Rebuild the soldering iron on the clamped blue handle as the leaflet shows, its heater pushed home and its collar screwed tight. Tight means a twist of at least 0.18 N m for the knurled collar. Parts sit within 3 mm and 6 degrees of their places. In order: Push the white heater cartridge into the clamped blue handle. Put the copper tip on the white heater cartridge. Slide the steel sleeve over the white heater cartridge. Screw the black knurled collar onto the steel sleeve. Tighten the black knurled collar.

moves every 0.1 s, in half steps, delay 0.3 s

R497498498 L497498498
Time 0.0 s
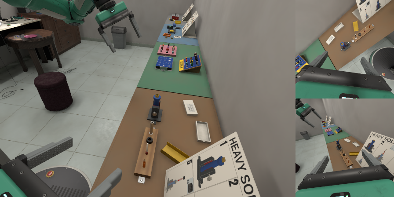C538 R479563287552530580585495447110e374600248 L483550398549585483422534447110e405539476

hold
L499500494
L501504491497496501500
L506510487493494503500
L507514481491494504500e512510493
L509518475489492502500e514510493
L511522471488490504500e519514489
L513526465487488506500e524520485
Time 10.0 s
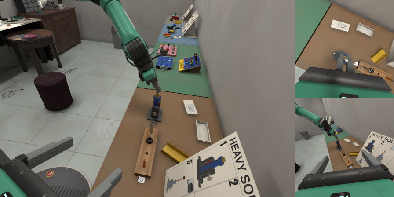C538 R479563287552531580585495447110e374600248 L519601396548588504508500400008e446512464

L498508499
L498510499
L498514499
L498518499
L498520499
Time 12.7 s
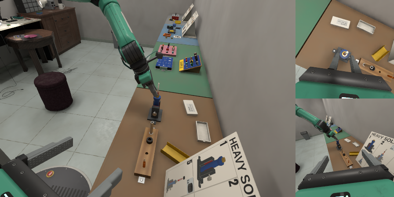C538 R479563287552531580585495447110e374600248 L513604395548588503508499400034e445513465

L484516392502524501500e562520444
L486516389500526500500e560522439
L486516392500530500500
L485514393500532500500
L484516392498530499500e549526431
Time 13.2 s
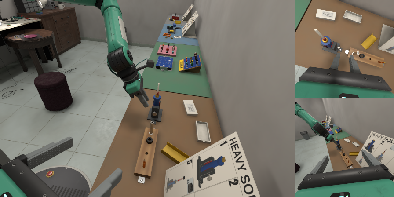C538 R479563287552531580585496447110e375600248 L505606374548588497494500400030e453516458

L485516393498528499500e549520427
L484518399500528500500e544518428
L481518407500524500500e536520433
L478520419500520500500e527524439
L477520433500516500500e520524446
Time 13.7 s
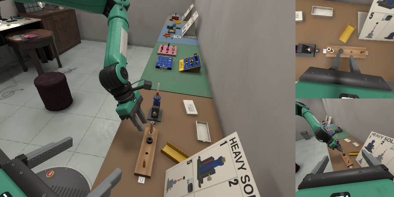C538 R479563287552531580585495447110e375600248 L501610345546587484467500406030e466523440

L482516450e514520459
L488510466498504499500e509514470
L494504484
hold
hold
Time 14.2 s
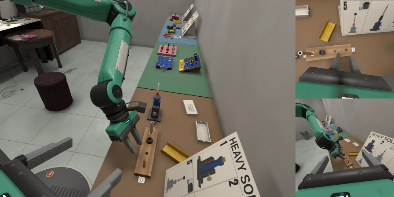C538 R479563287552530580585496447110e374600248 L496616327543588478454500411030e474528425

hold
hold
L508518495
L518538490
L526552486
L529556485e503528466
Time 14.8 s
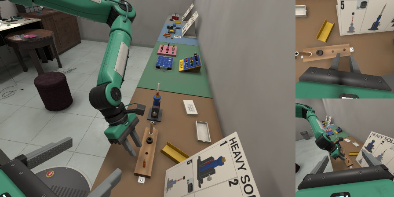C538 R479563287552530580585495447110e374600248 L496616326543587477453500412030e474529423

L522550488
L515538491
L510526495
L508514495
L502506497
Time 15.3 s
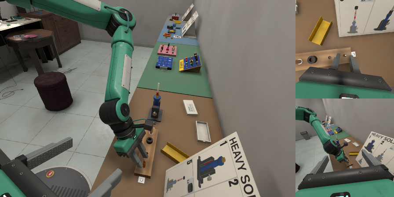C538 R479563287552531580585496447110e375600248 L503629322543587477453500412030e474536417

hold
hold
L499498502500500500470
L499498502
hold
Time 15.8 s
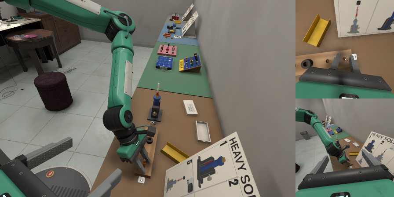C538 R479563287552530580585496447110e374600248 L505634321543587477453500412030e474539414

hold
hold
hold
L497480501
L497460501e508474505
L498444499e512464508
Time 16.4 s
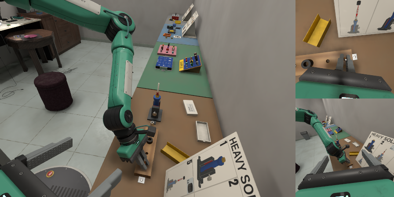C538 R479563287552530580585496447110e374600248 L505634321543587477453500412009e474539415

L499434502e511458512
L500418512500494500500e509454520
L502406523500486500500e505450529
L502404537500482500500e499450539
L503410554500480500500e491450547
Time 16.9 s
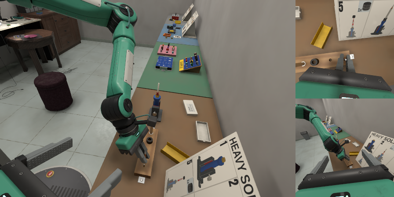C538 R479563287552530580585496447110e374600248 L505621322543587477454500411009e476532417

L504424571502478501500
L505440584502478501500
L507456593500478500500
L509466601501476498500e459472576
L507474604501476498500e456474569
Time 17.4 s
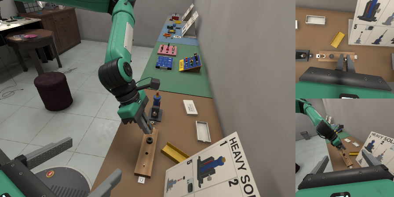C538 R479563287552530580585496447110e374600248 L506598336546588485470500405009e474519430

L507478604500478500500e450474570
L507480604500478500500
L507480604502478501500
L506480601502480501500
L505482596500482500500e443480552
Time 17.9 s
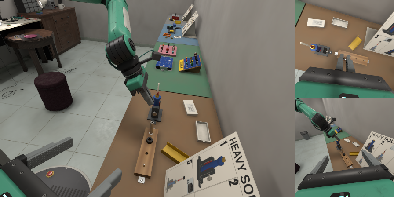C538 R479563287552530580585496447110e374600248 L508590363548587495491499400009e462511449

L505486584501486498500
L504492571501490498500
L503496552
L500496533
L500496514
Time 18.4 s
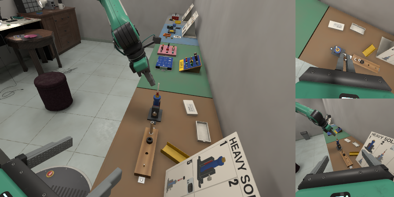C538 R479563287552530580585495447110e374599248 L511586389549587503507500400009e446507465

hold
L498498499
hold
L498498499
L512498500
L526500500
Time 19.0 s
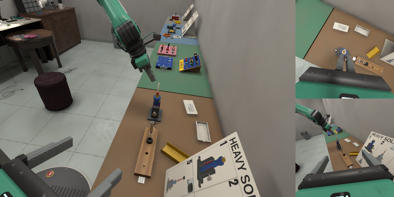C538 R479563287552531580585496447110e374599248 L511586395549587504508500400009e440506469

L529502499
L526502500
L519502500500500500500
L512502500
L503502499
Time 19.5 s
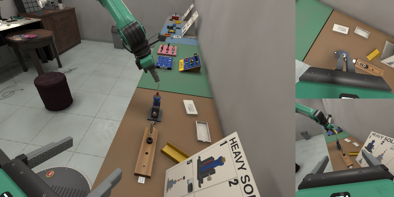C538 R479563287552531580585496447110e374599248 L517587396548587504508500400009e442507468

L499504497
L498504496e509496494
L498504499
L498504499
L497506498
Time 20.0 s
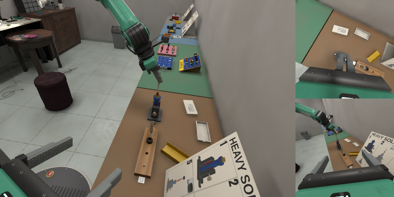C538 R479563287552531580585495447110e374599248 L519588396548587504508500400009e444507467

L497508498
L497512498
L497516498
L498516499
L498512499
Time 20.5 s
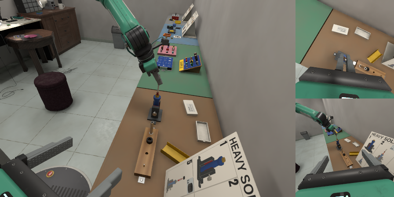C538 R479563287552531580585495447110e374599248 L519591396548587504508500400009e444507466

L498508499
L497504498
L497502498
hold
hold
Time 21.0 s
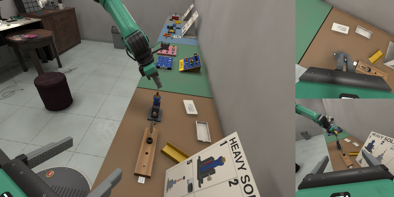C538 R479563287552531580585495447110e374599248 L519595396548587504508500400009e445509465

L497498498500500500525
hold
L498498499
hold
L494496498
L476492497
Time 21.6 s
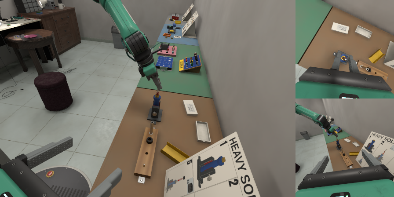C538 R479563287552531580585495447110e374599248 L519595396548587504508500400034e445509465

L458490492
L445494482500502500500
L442502465502508501500
L459524438502514501500e531510477
L480548416500520500500
